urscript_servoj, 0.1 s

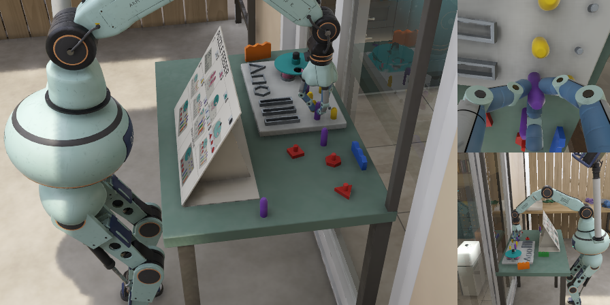R joints 1 49 74 0 50 21, 597 -13 63, 1 0 -100, 93 -37 1, 11, tips 0 -11 145, 13 7 146, -12 8 145. Torso joints 285. Base. Camera 219 -1295 978, 7 77 -63, 99 -12 -3
servoj([0.0188, 0.8519, 1.2939, -0.0027, 0.8645, 0.3646])
rq_move(236)
set_thumb([0.000, -0.011, 0.145])
set_index([0.013, 0.007, 0.146])
set_middle([-0.012, 0.008, 0.145])
set_torso([0.285])
set_base([0.000, 0.000, 0.0000])

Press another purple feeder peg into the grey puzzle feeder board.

servoj([0.0188, 0.8717, 1.2904, -0.0027, 0.8477, 0.3647])
rq_move(218)
set_thumb([0.000, 0.013, 0.129])
set_index([-0.018, -0.011, 0.121])
set_middle([0.018, -0.010, 0.120])
